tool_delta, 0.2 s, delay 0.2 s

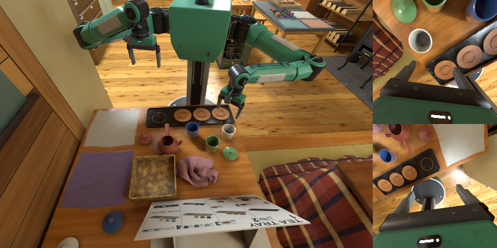R -176 412 715, 0 100 0, -98 0 18, 110. L 224 602 602, 0 100 1, -77 -1 64, 98. Base. Camera 725, 2 76 65, 100 -2 0

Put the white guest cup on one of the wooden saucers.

R500500500 L539463508501500499495
